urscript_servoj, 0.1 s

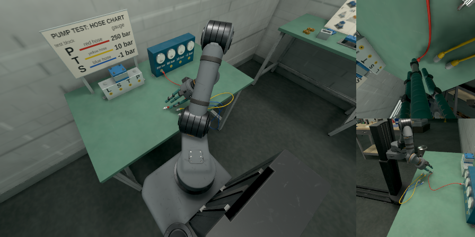R joints 38 18 35 131 47 56 -88, 471 -180 855, 45 52 -73, -47 -55 -68, 37. Torso joints 696. Base. Camera -4 125 1518, 44 -34 -83, -61 -79 0
servoj([0.6685, 0.3190, 0.6119, 2.2939, 0.8224, 0.9835, -1.5326])
rq_move(182)
set_torso([0.696])
set_base([0.000, 0.000, 0.0000])

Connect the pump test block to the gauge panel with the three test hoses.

servoj([0.6340, 0.3290, 0.6712, 2.2843, 0.8805, 0.9477, -1.5802])
set_base([0.000, 0.000, 0.0003])
